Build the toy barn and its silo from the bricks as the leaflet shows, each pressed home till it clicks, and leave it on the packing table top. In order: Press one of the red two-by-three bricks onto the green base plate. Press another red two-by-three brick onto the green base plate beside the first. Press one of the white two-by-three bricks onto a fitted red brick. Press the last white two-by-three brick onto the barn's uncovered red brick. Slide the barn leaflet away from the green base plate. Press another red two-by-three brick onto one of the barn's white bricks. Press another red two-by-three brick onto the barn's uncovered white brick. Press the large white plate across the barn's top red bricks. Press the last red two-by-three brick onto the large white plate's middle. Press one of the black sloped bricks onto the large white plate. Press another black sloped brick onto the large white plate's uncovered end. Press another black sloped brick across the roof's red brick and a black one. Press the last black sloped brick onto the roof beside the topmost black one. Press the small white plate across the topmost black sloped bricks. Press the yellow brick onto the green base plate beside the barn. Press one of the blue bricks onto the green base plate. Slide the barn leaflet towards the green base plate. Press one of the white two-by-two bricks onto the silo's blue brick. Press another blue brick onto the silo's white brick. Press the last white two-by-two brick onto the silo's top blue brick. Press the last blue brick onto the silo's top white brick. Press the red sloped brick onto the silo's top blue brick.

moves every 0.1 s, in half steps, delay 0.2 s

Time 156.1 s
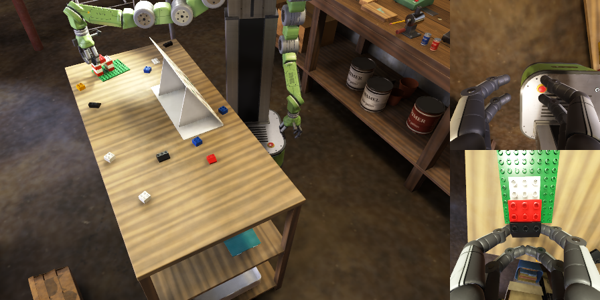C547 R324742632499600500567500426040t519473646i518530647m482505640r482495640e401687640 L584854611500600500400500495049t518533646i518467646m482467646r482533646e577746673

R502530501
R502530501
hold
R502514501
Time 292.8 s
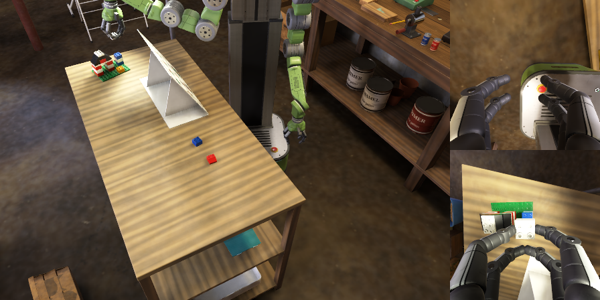C547 R355721654487599497574511566025t519480646i518521646m482504640r482494641e433689645 L588854600500600500400500495049t518533646i518467646m482467646r482533646e582745662

hold
R500530500 Le498514511
R500560498
R499576496
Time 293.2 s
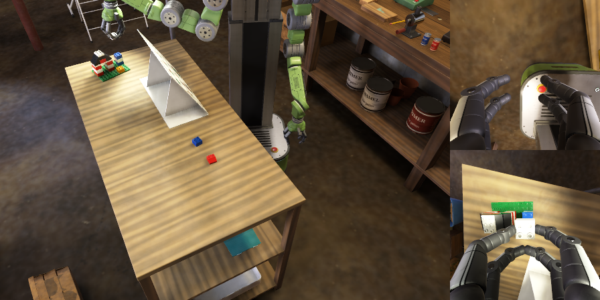C547 R355724654487599497574511566025t519480646i518521646m482504640r482494641e433691645 L588854601500600500400500495049t518533646i518467646m482467646r482533646e582746662

R499572496i500459477
R501560498
R502540500
R502520501
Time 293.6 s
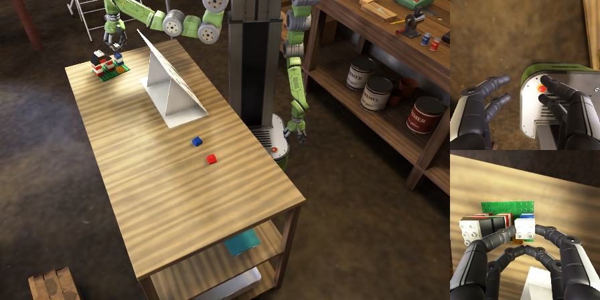C547 R354740654488599497574511566025t519480646i518521646m482504640r482494641e434702645 L588854601500600500400500495049t518533646i518467646m482467646r482533646e582747663

hold
R502498500
hold
R502498500498498500500
hold
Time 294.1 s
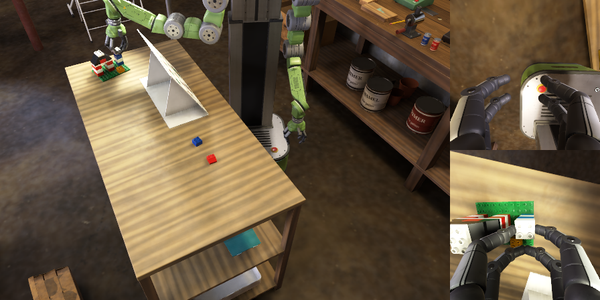C547 R354742654487599497574511566025t519480646i518521646m482504640r482494641e434704645 L588854601500600500400500495049t518533646i518467646m482467646r482533646e582747663

R502500500500500500500
R501502498504502499500
R501502496
hold
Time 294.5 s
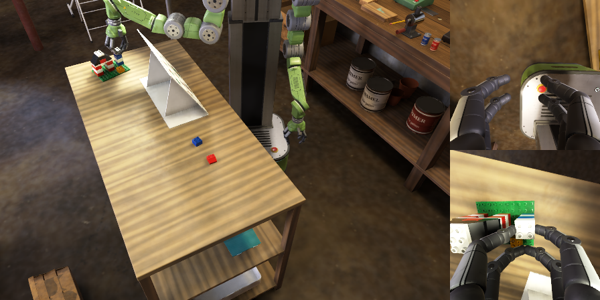C547 R354742654488599498574510566025t519480646i518521646m482504640r482494641e434704645 L588854601500600500400500495049t518533646i518467646m482467646r482533646e582747663

R502500500
R502504500
R502506500
R502508500
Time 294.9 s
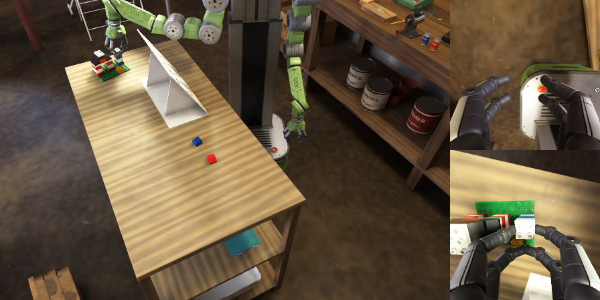C547 R354743653488599498574510566025t519480646i518521646m482504640r482494641e434704645 L588854601500600500400500495049t518533646i518467646m482467646r482533646e582747663

R502518500
R502528500500498498500
R502530500
R502526500
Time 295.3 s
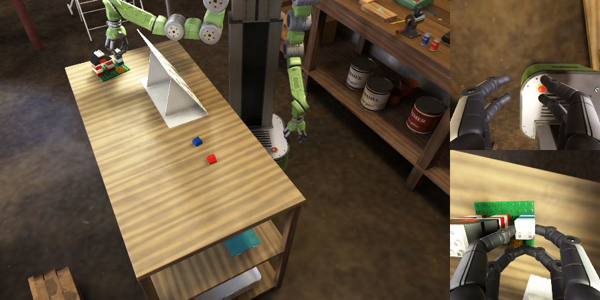C547 R354745653487599499574511567024t519480646i518521645m482504640r482494641e434705644 L588854601500600500400500495049t518533646i518467646m482467646r482533646e582747663

R500520500t500529486i500460479
R500510500
R502504500
hold
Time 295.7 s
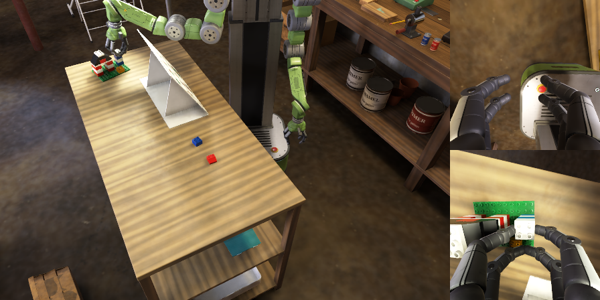C547 R354744653487599499574510567025t519480646i518521645m482504640r482494641e434705644 L588854601500600500400500495049t518533646i518467646m482467646r482533646e582747663

hold
hold
R502502500t500515494i500478492m500489494r500512494
R500498500t500501500i500499500m500499500r500501500
Rt500499500i500501500m500501500r500499500
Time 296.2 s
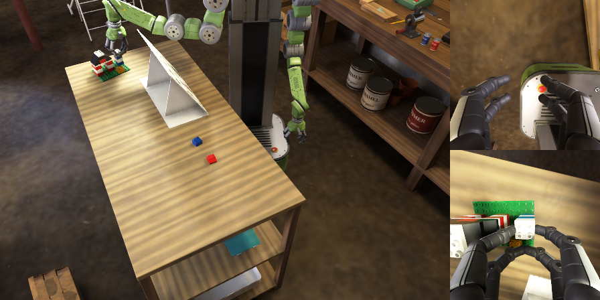C547 R354744653488599498574510567025t519480646i518521646m482505641r482494641e434705644 L588854601500600500400500495049t518533646i518467646m482467646r482533646e582747663

Rt500499500i500501500m500501500r500499500
Rt500498500i500501500m500501500r500499500
R504494499t500498500i500501500m500502500r500498500
R509472487t500491500i500508500m500515503r500485503
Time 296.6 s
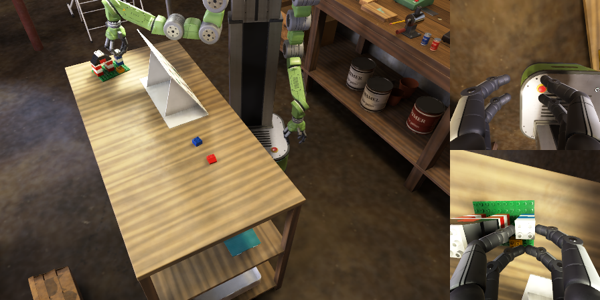C547 R354744653489599498574510567030t519478646i518524646m482507641r482492642e434705645 L588854601500600500400500495049t518533646i518467646m482467646r482533646e582747663

R517450469i500508500m500519504r500482504
R533458432500502498500t500495500i500505500m500518504r500483504
R549480399i500501500m500511502r500489502
R556490385501502498500m500506501
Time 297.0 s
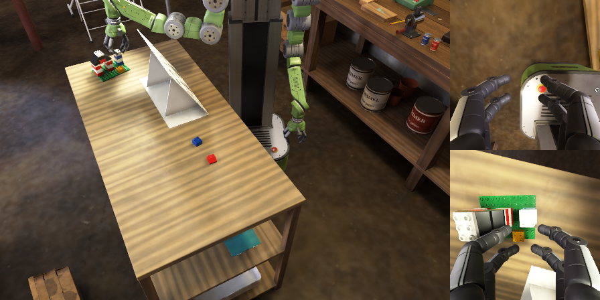C547 R358737645489599498574510566045t519469646i518531646m482523645r482476645e437702641 L588854601500600500400500495049t518533646i518467646m482467646r482533646e582747663

R556492383
R556492383499500496500
R556494383
R556494385499502496500
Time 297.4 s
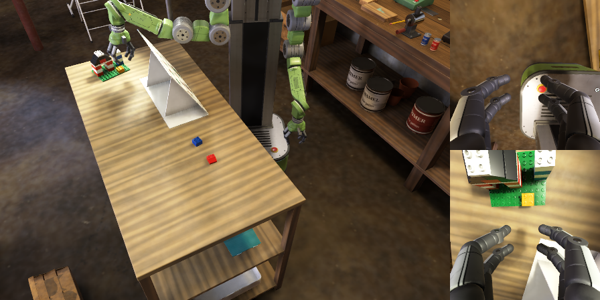C547 R371735617490599499575508566045t519470646i518530646m482529646r482471646e446703632 L588854601500600500400500495049t518533646i518467646m482467646r482533646e582747663

R558492385499502496500
R558492383
R558492385499500496500
R559492387
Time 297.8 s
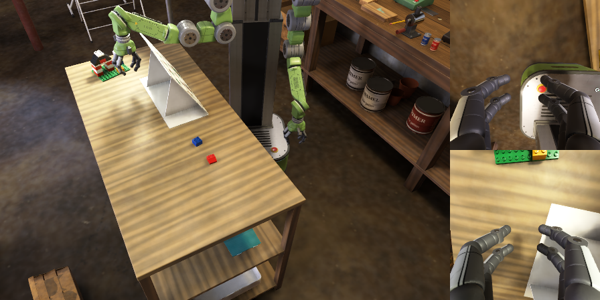C547 R382734595491600499576507565045t519470646i518530646m482529646r482471646e452703623 L588854601500600500400500495049t518533646i518467646m482467646r482533646e582747663

R559494389499502496500
R561496388
R564496390
R568498393497500497500
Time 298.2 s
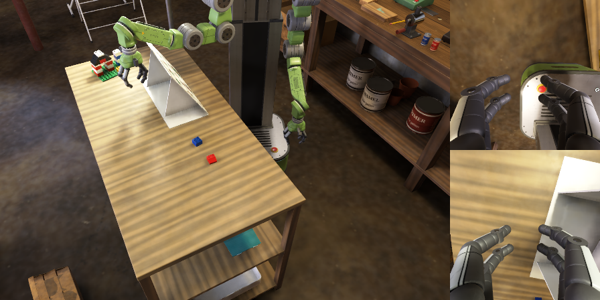C547 R396733566494600500576505564045t519470646i518530646m482529646r482471646e454701613 L588854601500600500400500495049t518533646i518467646m482467646r482533646e582747663

R571498396e512488450
R574502399500502498500e520482454 Le499498496
R579506402500502498500e522484454
R587510409e527488458 Le500502500
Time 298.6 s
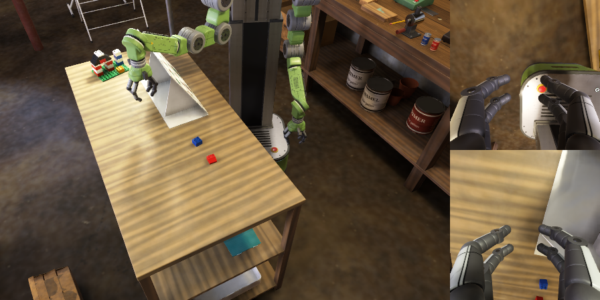C547 R412734543496600500577503564045t519470646i518530646m482529646r482471646e457699602 L588854600500600500400500495049t518533646i518467646m482467646r482533646e582747663

R592514414497500497500e529494460
R596520421e532504463
R599522426498502499500e534516461 Le500502500
R603528434498502499500
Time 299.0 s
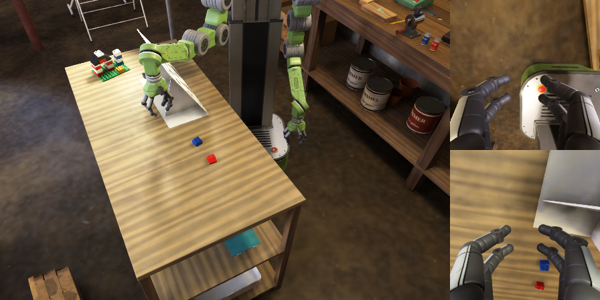C547 R430737526497600500577502563045t519470646i518530646m482529646r482471646e464697593 L588854601500600500400500495049t518533646i518467646m482467646r482533646e582747663

R607532439497502497500
R608534445
R605536452499500496500
R587536462
